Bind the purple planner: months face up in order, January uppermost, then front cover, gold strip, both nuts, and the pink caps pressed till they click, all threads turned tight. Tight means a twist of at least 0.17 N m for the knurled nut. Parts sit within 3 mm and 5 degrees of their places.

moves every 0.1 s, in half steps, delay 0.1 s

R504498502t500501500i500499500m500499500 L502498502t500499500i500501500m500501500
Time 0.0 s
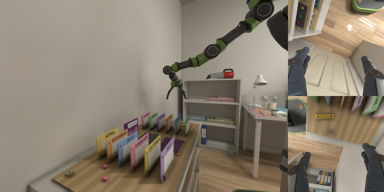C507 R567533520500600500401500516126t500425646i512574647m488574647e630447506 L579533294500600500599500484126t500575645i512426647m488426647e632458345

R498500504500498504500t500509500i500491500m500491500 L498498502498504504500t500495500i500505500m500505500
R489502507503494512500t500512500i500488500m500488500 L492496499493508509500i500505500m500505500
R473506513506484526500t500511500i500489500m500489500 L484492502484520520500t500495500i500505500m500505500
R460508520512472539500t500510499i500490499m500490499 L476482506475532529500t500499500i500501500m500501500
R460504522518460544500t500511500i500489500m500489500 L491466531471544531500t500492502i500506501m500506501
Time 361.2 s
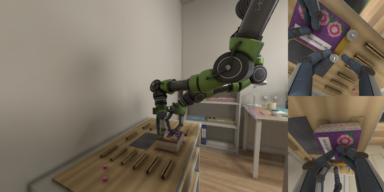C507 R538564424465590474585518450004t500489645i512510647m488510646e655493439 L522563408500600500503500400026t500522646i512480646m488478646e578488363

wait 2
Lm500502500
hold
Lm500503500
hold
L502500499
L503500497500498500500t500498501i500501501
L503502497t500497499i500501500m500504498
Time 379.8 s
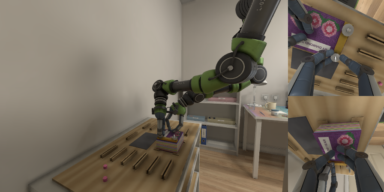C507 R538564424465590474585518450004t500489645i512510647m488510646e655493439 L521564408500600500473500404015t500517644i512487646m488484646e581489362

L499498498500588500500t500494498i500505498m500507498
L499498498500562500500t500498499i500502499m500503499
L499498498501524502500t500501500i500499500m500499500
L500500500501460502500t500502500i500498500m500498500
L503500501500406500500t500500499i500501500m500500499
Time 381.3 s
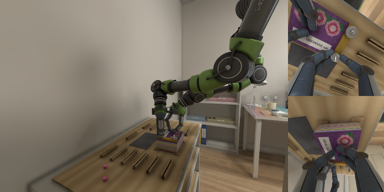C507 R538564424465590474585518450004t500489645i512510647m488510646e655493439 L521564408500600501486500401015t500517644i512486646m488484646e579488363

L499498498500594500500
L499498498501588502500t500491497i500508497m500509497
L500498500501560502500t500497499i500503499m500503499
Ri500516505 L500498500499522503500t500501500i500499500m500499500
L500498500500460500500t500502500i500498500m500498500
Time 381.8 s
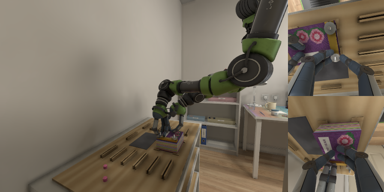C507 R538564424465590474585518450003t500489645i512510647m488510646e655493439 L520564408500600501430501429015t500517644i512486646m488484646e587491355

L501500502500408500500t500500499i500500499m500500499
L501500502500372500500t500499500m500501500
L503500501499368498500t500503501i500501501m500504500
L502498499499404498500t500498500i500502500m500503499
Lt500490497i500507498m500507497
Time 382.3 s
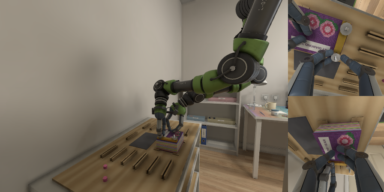C507 R538564424465590474585518450004t500489645i512510647m488510646e655493439 L521564409499600501482501402019t500520645i512485646m488483646e580489362

L501498497497488499500t500484494i500511495m500511495
L501498497499510498500t500491497i500507497m500507497
L502498499500538500500t500492497i500508497m500509497
L499498498500562500500
L499498498500556500500
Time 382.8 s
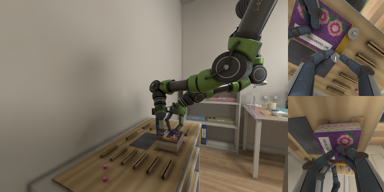C507 R538564424465590474585518450004t500489645i512510647m488510646e655493439 L521564408500600501496501400016t500517644i512486646m488484646e578488364

Lt500491497i500509497
hold
Lt500490497i500510497m500511497
L502498499501502502500t500488496i500511496m500512496
Lt500487495i500512495m500513495
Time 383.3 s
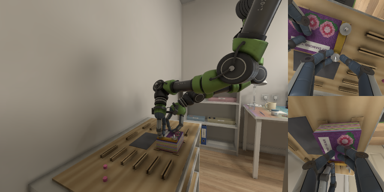C507 R538564424465590474585518450004t500489645i512510647m488510646e655493439 L521564408500600500472501404015t500518644i512486646m488484646e581489362

hold
hold
L500500500500532500500
L499498498500560500500
Ri500515505 L499498498500560500500
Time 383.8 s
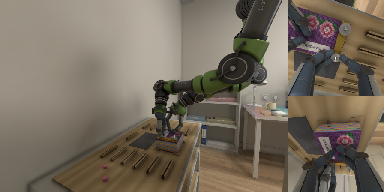C507 R538564424465590474585518450004t500489645i512510647m488510646e655493439 L521564408500600501468501405015t500517644i512487646m488485646e582489361

hold
hold
hold
hold
hold
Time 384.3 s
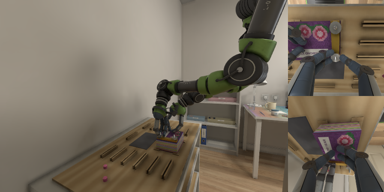C507 R538564424465590474585518450004t500489645i512510646m488510646e655493439 L521564408500600501444501417015t500517644i512487646m488485646e585490358

hold
Lt500493498i500505498m500506498
L500498500500492500500t500501500i500501500m500501500
L500498500500464500500t500502500i500499500m500499500
L502500499500432500500t500500499
L502500499500408500500t500499500
L503500501499404498500t500498501i500499501m500500501
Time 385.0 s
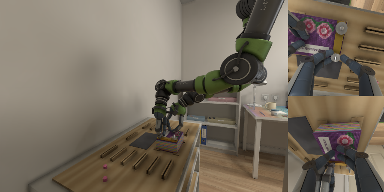C507 R538564424465590474585518450004t500489645i512510646m488510646e655493439 L521563408500600501467501406018t500519644i512486646m488482646e583490360

L500500500499432498500t500499500i500501500m500503499
Lt500493497i500506498m500508497
L502500499500494500500t500487494i500512495m500512495
L502498499500510500500t500486494m500513495
L500498500500536500500i500511496m500514495
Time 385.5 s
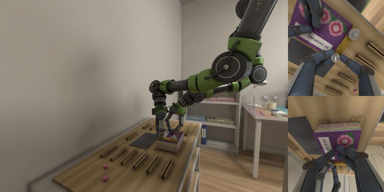C507 R538564424465590474585518450004t500489645i512510646m488510646e655493439 L521564408500600501502501400015t500517644i512487645m488484646e577488364

L500498500500564500500t500487495m500512496
L499498498498584501500t500492498i500507498m500507498
L501498497499592503500
L499498498499592503500t500490496i500508497m500507497
L499498498501588502500t500494498i500505498m500505499
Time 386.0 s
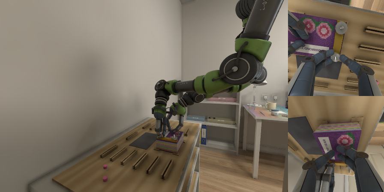C507 R538564424465590474585518450004t500489645i512510646m488510646e655493439 L520564408500600501454500411014t500517644i512487646m488485646e582490360

L500498500500562500500t500498499i500502499m500502499
Ri500515506 L502498499500524500500t500501500i500499500m500499500
L502500499500460500500t500503500i500498500m500498500
L502500499500406500500t500501500i500501500m500500499
L503500501500372500500i500501500m500501500
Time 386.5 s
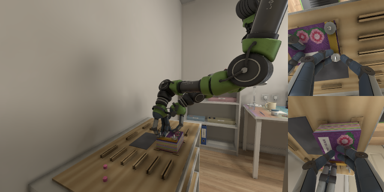C507 R538564424465590475585518450003t500489645i512510647m488510646e655493439 L521564408500600501437501422019t500520644i512485646m488483646e587491356

L501500502500368500500t500502501i500499500m500499500
Ri500516505 L500498500497404499500t500496499i500503499m500504499
Lt500490497i500508497m500509497
L502498499499488498500t500485494i500512495m500513495
L502498499500510500500t500492497i500507497m500508497
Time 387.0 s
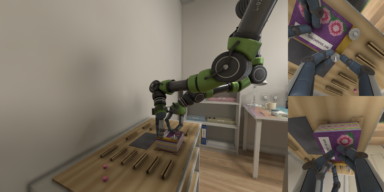C507 R538564424465590474585518450003t500489645i512510647m488510646e655493439 L521564408500600500503500400015t500517644i512487646m488484646e577488364

L502498499500538500500i500508498m500508498
L499498498500564500500
L501498497500584500500
L501500497500590500500t500491497i500509497m500509497
L499500498501592502500t500489496i500510496m500511496
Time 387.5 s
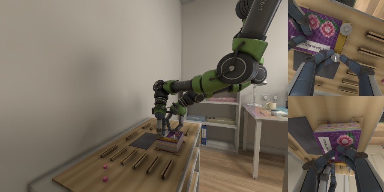C507 R538564424465590474585518450003t500489645i512510647m488510646e655493439 L521564408500600501466501406014t500517644i512487646m488485646e581489362

L499500498501588502500t500491497i500508497m500509497
L499498498501562502500t500497499i500503499m500503499
L501498497500524500500t500501500i500499500m500499500
L502500499500462500500t500502500i500498500m500497500
L503500501500408500500t500501500i500500499m500499500
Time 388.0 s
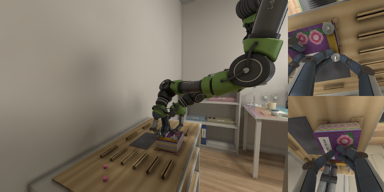C507 R538564424465590474585518450003t500489645i512510647m488510646e655493439 L520563408500600501429501430017t500518644i512486646m488484646e587491355

L503500501500372500500i500500499
L501498502500366500500t500503501i500500501
L500498500497404499500t500496499i500504499m500505498
Ri500516504 Lt500490497i500509497m500510497
L502500499499488498500t500485494i500512495m500513495
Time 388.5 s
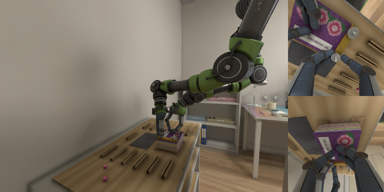C507 R538564424465590474585518450003t500489645i512510647m488510646e655493439 L521564409499600501501501400017t500519644i512487646m488483646e578488364

L502498499500510500500t500493497i500507497m500508497
L501498497500538500500t500493498i500508497
L501498497500562500500
Ri500515506 L501498497500556500500t500492498i500509497m500509497
Lt500490497i500510497m500510497
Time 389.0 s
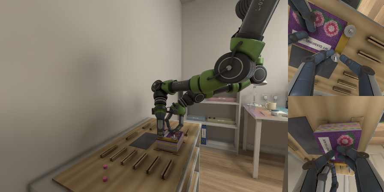C507 R538564424465590474585518450004t500489645i512511646m488510646e655493439 L521564408500600500480500402014t500518644i512487646m488485646e579488363

Lt500488496i500511496m500511496
Lt500488495i500512495m500512496
hold
hold
hold
L500500500500534500500
